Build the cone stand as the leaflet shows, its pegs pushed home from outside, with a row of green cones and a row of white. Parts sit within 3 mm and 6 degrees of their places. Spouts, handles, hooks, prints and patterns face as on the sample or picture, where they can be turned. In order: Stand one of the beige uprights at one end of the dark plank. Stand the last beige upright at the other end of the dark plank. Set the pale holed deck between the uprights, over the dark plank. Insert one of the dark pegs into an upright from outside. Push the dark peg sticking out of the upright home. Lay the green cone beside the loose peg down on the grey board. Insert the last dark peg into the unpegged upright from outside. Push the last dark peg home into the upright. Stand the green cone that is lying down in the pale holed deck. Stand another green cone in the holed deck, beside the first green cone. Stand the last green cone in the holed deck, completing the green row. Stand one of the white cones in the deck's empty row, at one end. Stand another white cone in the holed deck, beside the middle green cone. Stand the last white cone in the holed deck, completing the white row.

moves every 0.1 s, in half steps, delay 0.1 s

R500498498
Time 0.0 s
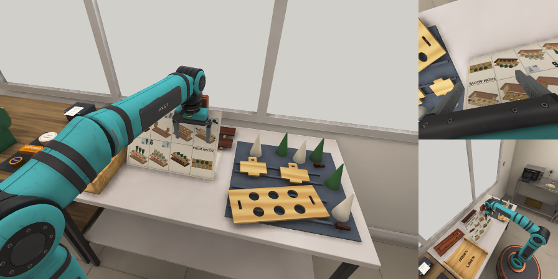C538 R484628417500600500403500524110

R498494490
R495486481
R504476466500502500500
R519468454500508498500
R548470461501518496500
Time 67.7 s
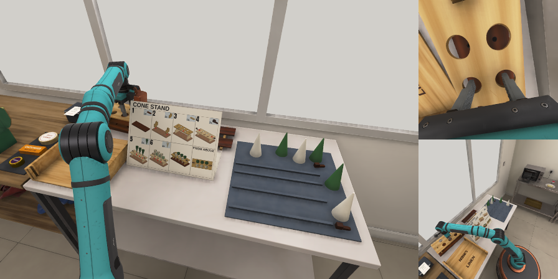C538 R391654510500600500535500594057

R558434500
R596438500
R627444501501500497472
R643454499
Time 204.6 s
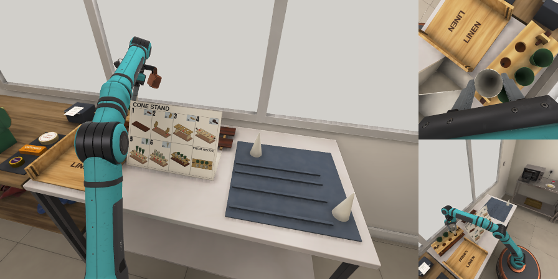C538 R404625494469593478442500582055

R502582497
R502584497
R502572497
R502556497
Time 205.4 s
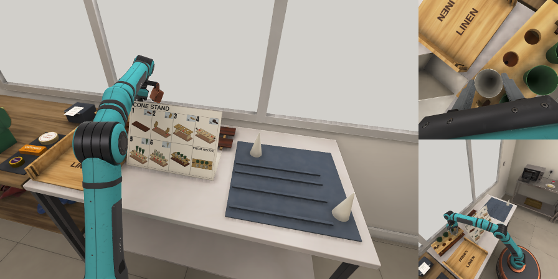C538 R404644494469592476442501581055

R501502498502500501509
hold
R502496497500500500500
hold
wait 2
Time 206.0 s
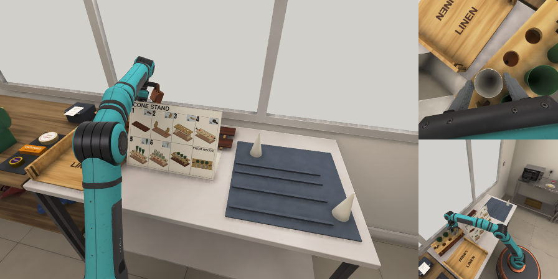C538 R405645494469592477442501581064

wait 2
R501484498
R504466498
R520438500503500500500
R540416500506498499500
R569400501512496497500
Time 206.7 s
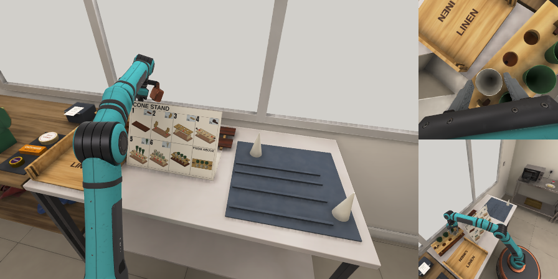C538 R405641494469592477442501581064

R589394501518494496475
R608400498526492492500
R622412495533490490500
R634430487538488487500
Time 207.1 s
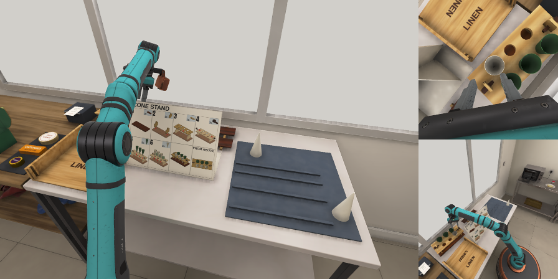C538 R417626495471594483440496580040

R643444481542488485500
R648456475544488482500
R651464472545486481500
R650474468544486481500
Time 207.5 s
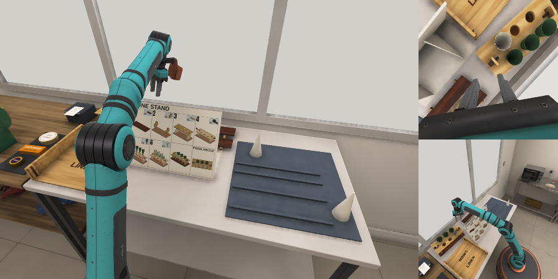C538 R440616493480598504433483573039

R650478466545486479500
R651484465543486478500
R651486463543486476500
R651488463543488476500
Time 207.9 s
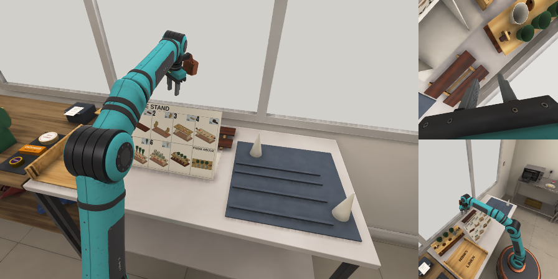C538 R460613489487596523427475564039

R652490461542488476500
R650492458543488474500
R650494459543488474500
R649496456542488472500
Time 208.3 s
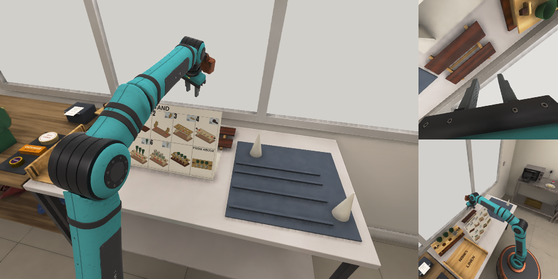C538 R486612483497589546419471551039

R649498455541490472500
R646502453540490470500
R644504451540492470500
R643508446539492470500
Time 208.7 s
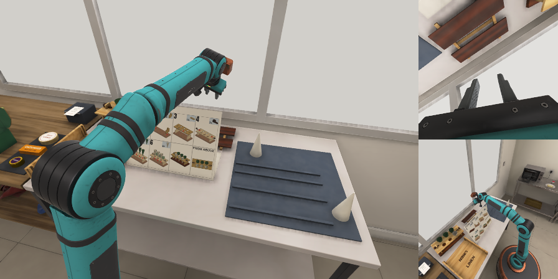C538 R508612476506577564412474539039

R641514443539492469500
R637522438540494470500
R631530434538494470500
R619542429538496469500
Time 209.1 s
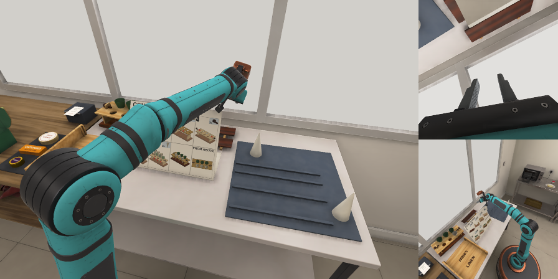C538 R527614469512563577407479531039

R606550426536496469500
R584564422534498470500
R563576420533498471500
R547588418530500473500
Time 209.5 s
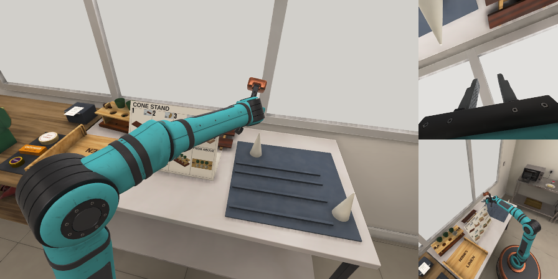C538 R544621459518544588404488525039

R536598415525500476500
R530600421519502480500
R528598434513502486500
R522580459508502492500
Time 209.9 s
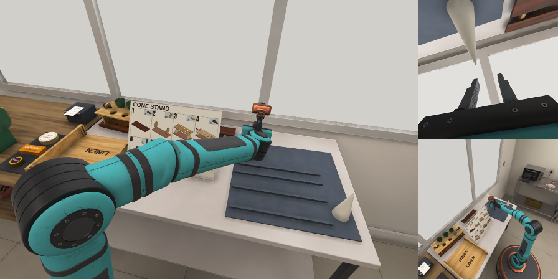C538 R552638445522527594403498524039

R515558487505500495500
R507534504
hold
hold
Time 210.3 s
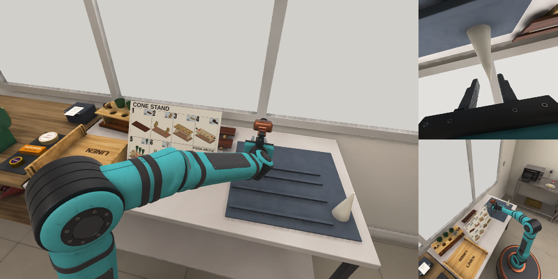C538 R554647442523524594403500524039

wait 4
R496496499
hold
hold
R496496499
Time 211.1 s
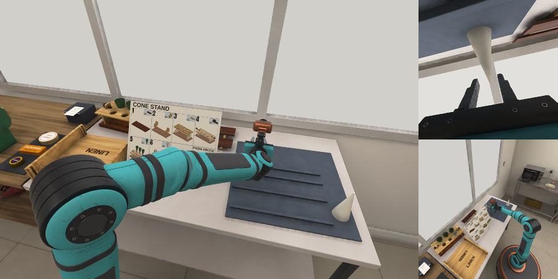C538 R554648443523524594403500524039

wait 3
R498498501
R501506510
R503516520500500500496
R507528533
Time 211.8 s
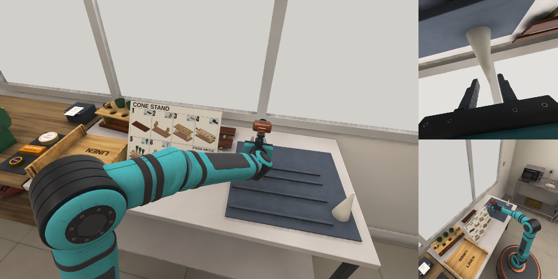C538 R554648443523524594403500524039

R509532539500500500496
R508528537500500500496
R506522528500500500496
R503512518500500500496
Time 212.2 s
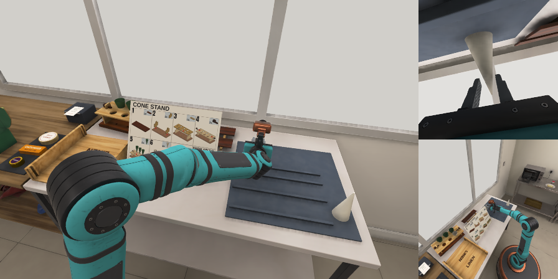C538 R556653448523524594403500524031

R500504508500500500496
R499498502500500500496
hold
hold
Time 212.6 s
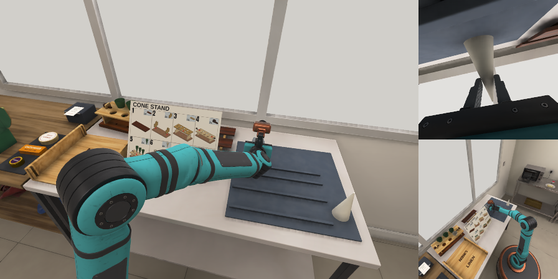C538 R556654451523524594403500524026

R498484499500500500496
R497472497499500504500
R493460483496502514500
R490458465489504526500
R488468451483504536500
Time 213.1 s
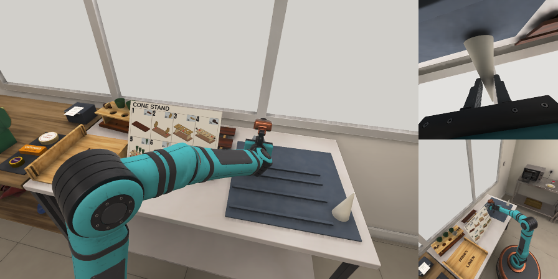C538 R556651450522526594403496524026

R488480443481506543500
R489492443478508546500
R489496443478510546500
R489500445477510545500
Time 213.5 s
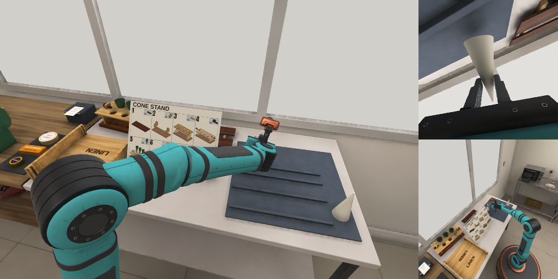C538 R554648441517542589407476529026

R487500445476512546500
R488500445475512546500
R487500443475514545500
R487504442474516545500
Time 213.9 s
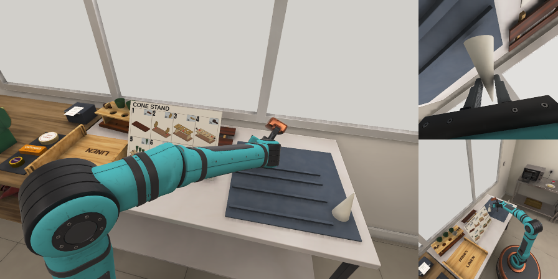C538 R553648434511554583416460537026

R486506445475516544500
R487506443473518542500
R488506444473518543500
R487508443473518541500
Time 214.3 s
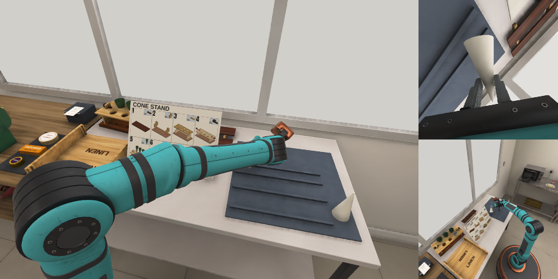C538 R551650425504566575430448550026

R486510444471520541500
R486512446471520540500
R485514444470520537500
R487516444469522537500
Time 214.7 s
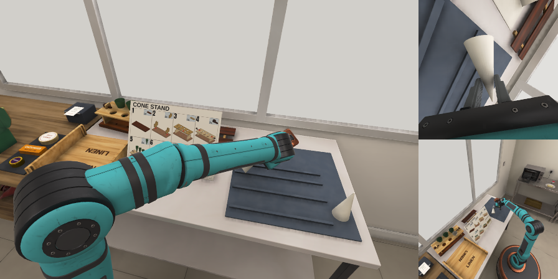C538 R549652417495576564449443564026

R487518443469522536500
R487518445468522536500
R486518445466522534500
R487520446466524533500
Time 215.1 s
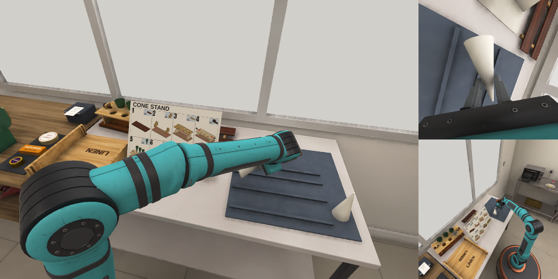C538 R547655408485585551470447580026

R485520448465524532500
R487522448465526531500
R486522447464526530500
R487522447465526528500
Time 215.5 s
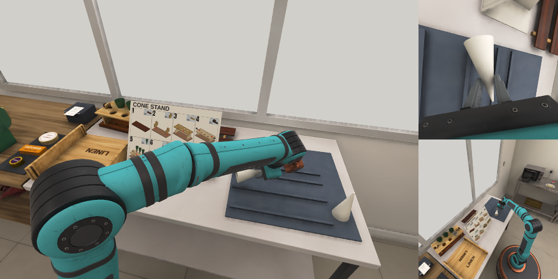C538 R546658401477589539487458590026

R488522448462524528500
R487522449462524526500
R487524448461524525500
R485524444460524523500
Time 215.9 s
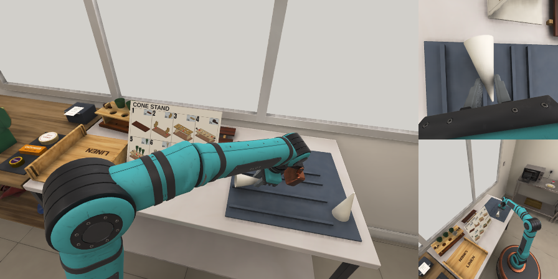C538 R544662393468592525505475597026

R486528441463524522500
R487534445470520517500
R490538453478514513500
R492536467485508507500
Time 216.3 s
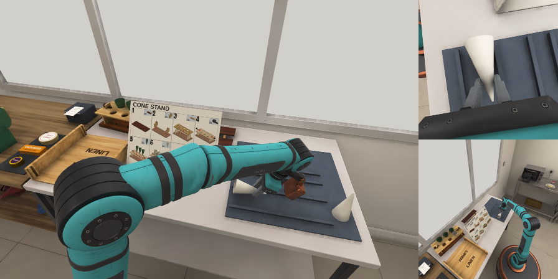C538 R542668384460591512520496598026

R494530481
R496520491
R497510496500500500511
hold
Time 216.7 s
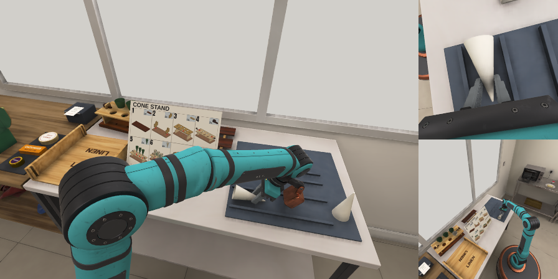C538 R542672382459591509521500598026

hold
hold
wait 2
R498484498499500496500
R498474498498500492500
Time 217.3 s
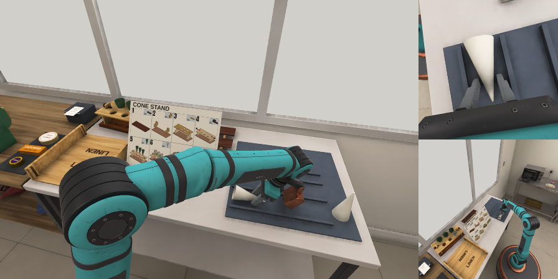C538 R542672382459591509521500598037

R490470500496500480500
R482476504494500471500
R476484505492500459500
R475488505490500453532
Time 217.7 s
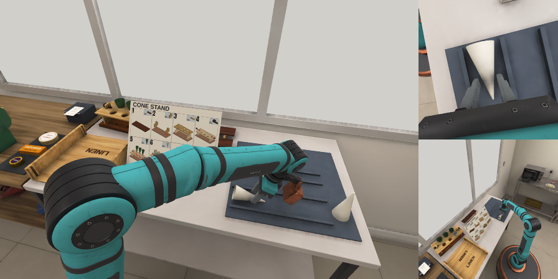C538 R540669382468594507521500598037

R474490503490500449500
R475490505489500449500
R474490503489500447500
R474490503489500447500
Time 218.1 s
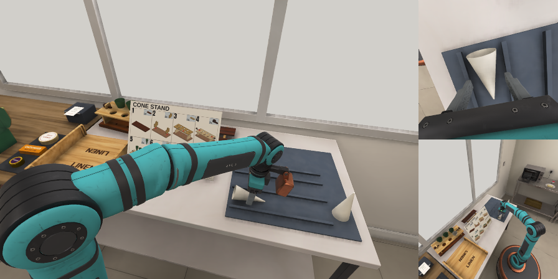C538 R536668383496600501521500598069

R474488504489500447500
R474488504489500449500
R475486506489500449500
R474486504491500449500
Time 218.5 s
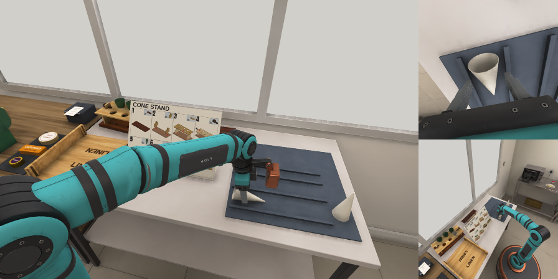C538 R533666383524597494521501598069

R474486504490500447500
R472484504490498447500
R473484506490498449500
R472484504490498449500
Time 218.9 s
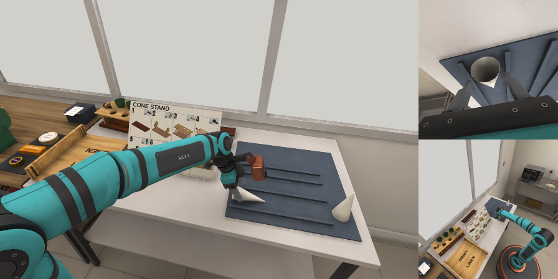C538 R529665384546588490521500598069

R472482504490500449500
R472482504490500449500
R471482507491500453500
R471482507492500457500
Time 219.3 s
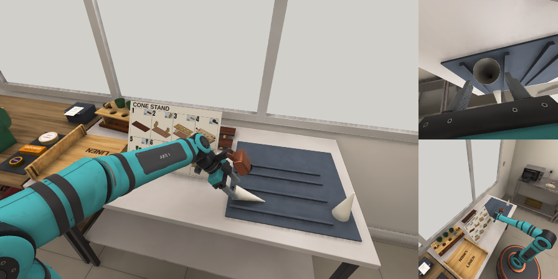C538 R525663385568572485521500598069

R475490506494500466500
R482496502495500479500
R490500500497500488500
hold
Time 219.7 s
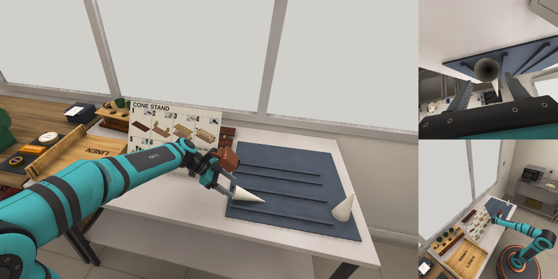C538 R522661386580558483521500598069

hold
R498498499
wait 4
R500498498
hold
R499500496
hold
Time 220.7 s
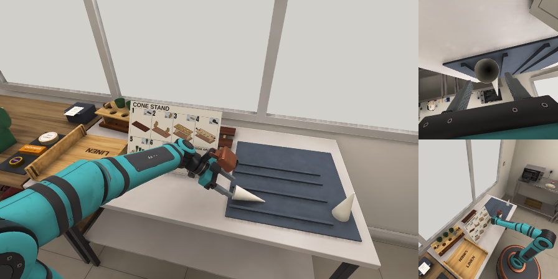C538 R521662386580557483521500598069

hold
R500498498
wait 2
R506508499
R510518498500500500496
R516528496
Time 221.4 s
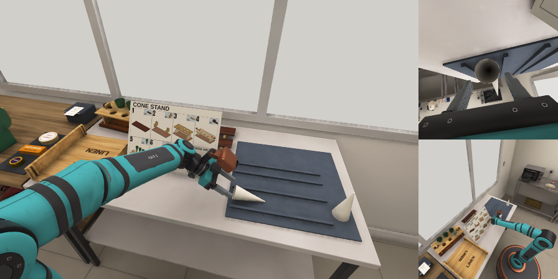C538 R522662386580557483521500598069

R517532496500500500496
R517530496500500500496
R513524495500500500496
R509516496500500498496
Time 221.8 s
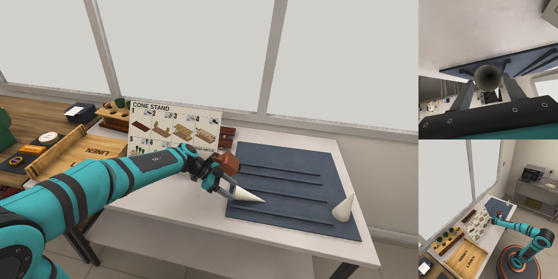C538 R524667385580558483521500598058

R503508497500500498496
R501502498500500500496
hold
hold
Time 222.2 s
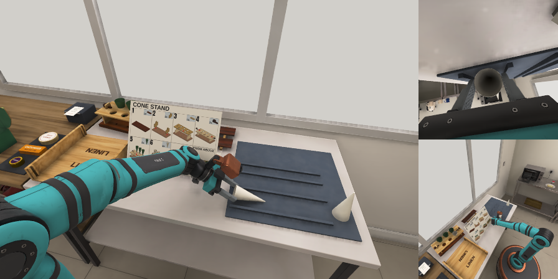C538 R525668385580557482521500598055

R500502498502500500496
hold
hold
hold
R500486498
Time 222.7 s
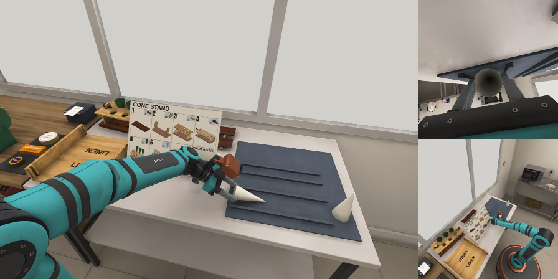C538 R525668385580557483521500598055

R498468500
R491434515500500502500
R480404529503500503500
R471384548505502505500
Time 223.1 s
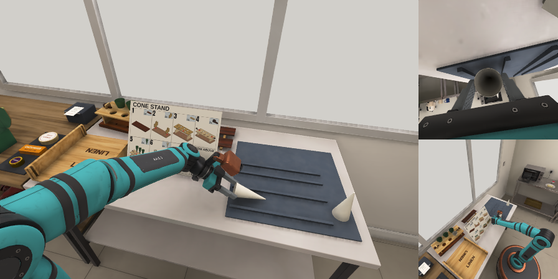C538 R525663386580557483521500598055

R461374561508502508500
R457370568514504513500
R454368573517506516500
R453368574520506520500
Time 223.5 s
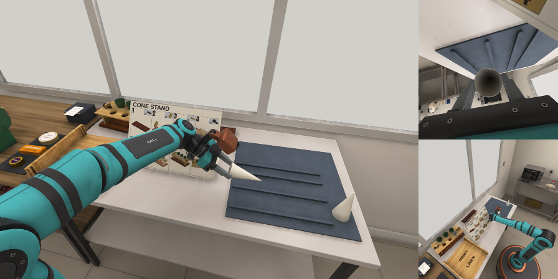C538 R519642397576563485523495597055

R452370575520508522500
R451370576521508523500
R450372577521508523500
R449374578522508525500
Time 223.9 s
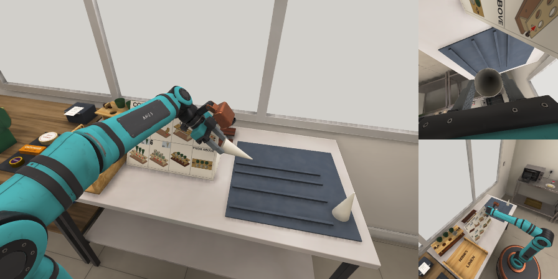C538 R511623409568573489528488595055

R446374580523510524500
R442378583523510524500
R436382587521510524500
R429388589520510524500
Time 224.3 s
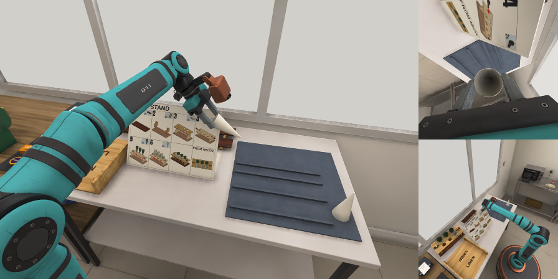C538 R504606420559581494534482592055

R423394592519510527500
R417404595520512526500
R411412600519512527500
R403422603519512526500
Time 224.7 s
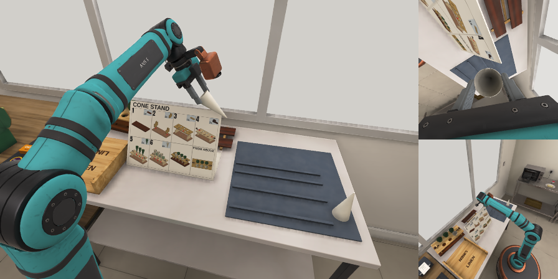C538 R492591434547588500542478588055

R397432605518512527500
R391444605517512527500
R387456607518512527500
R383468607517512527500
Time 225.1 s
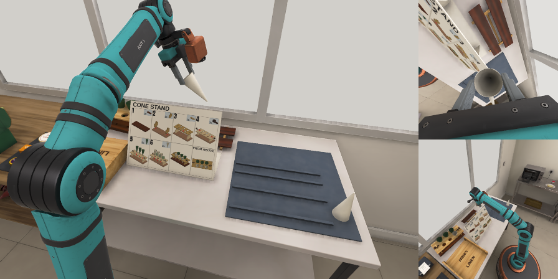C538 R475579452533594506552476582055

R379480607516512528500
R375490605515514529500
R373500604515514528500
R371508601515514529500
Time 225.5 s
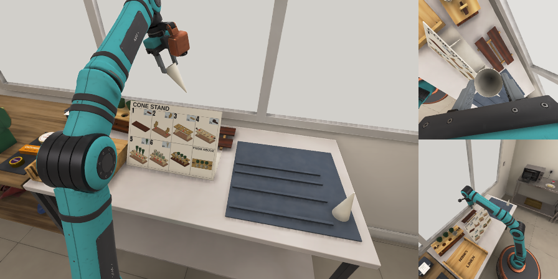C538 R459577467522597512560477577055

R369516598515512529500
R369524596515512530500
R367534591514514531500
R368544584512514530500
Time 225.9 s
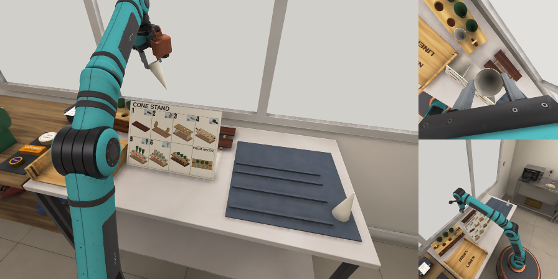C538 R436580484507598519569482570055

R369556578512514530500
R369570565512512531500
R373582557512512531500
R378594544510512531500
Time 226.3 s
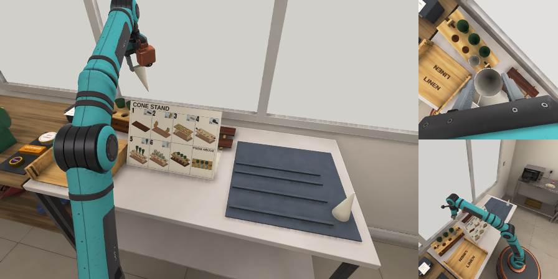C538 R418588494495597524575488565055

R385604532509512529500
R390612523506510524500
R395616518505510519500
R405610515505506514500
